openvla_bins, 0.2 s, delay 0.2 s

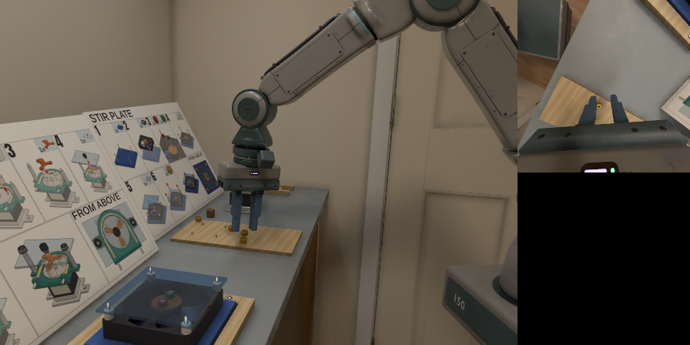R -28 100 817, -9 98 19, -91 -1 -41, 26. Base. Camera 341, 2 -98 -22

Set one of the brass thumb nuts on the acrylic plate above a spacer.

128 138 134 129 128 127 59 128 128 128
